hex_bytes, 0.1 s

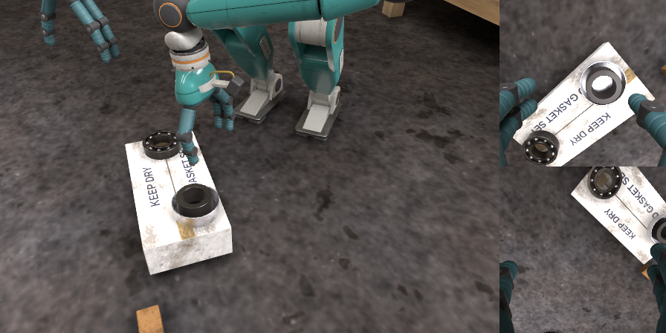R -312 302 695, 0 100 0, 90 0 -44, 126, tips 0 -75 146, 12 74 147, -12 74 147. L -74 428 577, 11 99 -1, -45 4 -89, 91, tips 0 55 145, 12 -53 147, -12 -54 147. Camera 687, 0 65 76, 100 0 0

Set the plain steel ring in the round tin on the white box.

done
